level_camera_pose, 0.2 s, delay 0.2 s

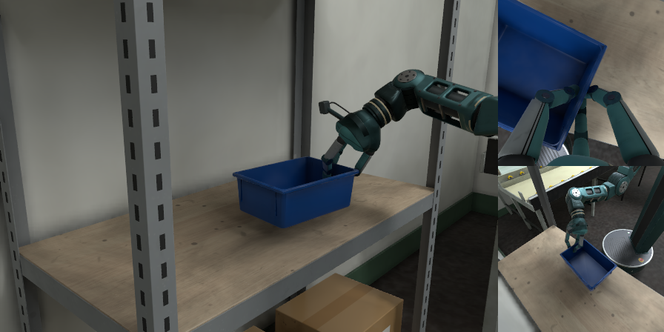R 180 299 1016, -42 87 27, 77 19 61, 0, tips 0 -11 153, 5 3 151, -6 4 152. Camera 389, 0 27 96, 100 0 0
R545575504458587527577519561000t500500500i500500500m500500500

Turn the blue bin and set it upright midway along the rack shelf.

R545582502454587520567519571024t500524484i474485478m526484478
